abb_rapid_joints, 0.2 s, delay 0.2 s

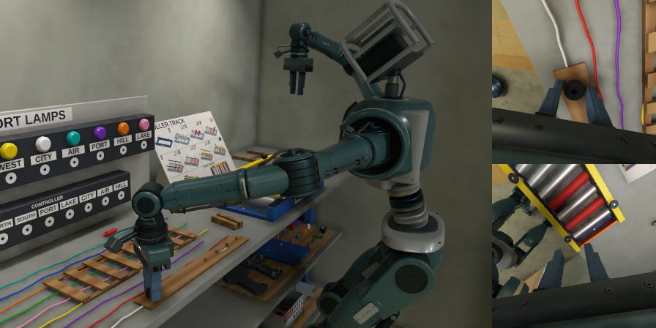R joints 141 46 -103 99 -51 109 -1, 371 -219 1207, 0 -1 -100, 83 -56 0, 32. L joints 83 72 -98 53 -83 78 32, 435 631 845, 0 0 -100, 78 -63 0, 35. Torso joints 357. Base. Camera -40 1332 1365, 35 -90 -27, -93 -37 4
T_ROB_R: MoveAbsJ [141.0,46.1,-102.9,98.7,-51.3,108.9,-0.8], vmax, fine, tool0;
T_ROB_R: g_MoveTo 32.1;
T_ROB_L: MoveAbsJ [83.4,71.7,-97.9,53.4,-83.2,77.5,32.1], vmax, fine, tool0;
T_ROB_L: g_MoveTo 35.2;
Set_torso [357.2];
Set_base [0.0,0.0,0.0];

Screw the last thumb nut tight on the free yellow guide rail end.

T_ROB_L: MoveAbsJ [84.4,72.1,-97.6,53.9,-83.8,78.7,32.3], vmax, fine, tool0;
T_ROB_L: g_MoveTo 16.0;
Set_base [0.0,-0.2,0.0];
